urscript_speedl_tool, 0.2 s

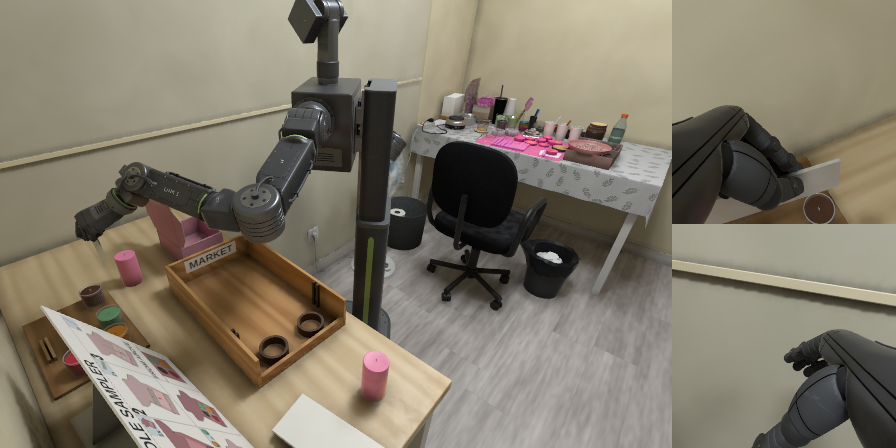R -162 478 1592, -61 76 -24, -65 -30 70, 81, tips 13 -10 103, 18 89 104, 3 90 105, -10 90 102, -24 88 86. L -571 462 726, -44 86 26, 69 13 72, 0, tips 12 -29 104, 19 -40 105, 5 -42 105, -8 -35 50, -18 -34 45. Base. Camera 682, 1 51 86, 100 -1 0

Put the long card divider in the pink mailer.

speedl(in_tool([0.001, -0.002, -0.002, 0.00, 0.00, 0.00]), a=5) # right
rq_move(0) # right
set_thumb([0.000, 0.000, 0.000]) # right
set_index([0.000, 0.000, 0.000]) # right
set_middle([0.000, 0.000, 0.000]) # right
set_ring([0.000, 0.000, 0.000]) # right
set_little([0.000, 0.000, 0.000]) # right
speedl(in_tool([-0.003, 0.000, -0.002, 0.00, 0.00, 0.00]), a=5) # left
rq_move(254) # left
set_thumb([0.000, 0.000, 0.000]) # left
set_index([0.000, 0.000, 0.000]) # left
set_middle([0.001, 0.005, -0.005]) # left
set_ring([0.000, 0.000, 0.000]) # left
set_little([0.000, 0.000, 0.000]) # left
set_base([-0.024, -0.008, 0.46])
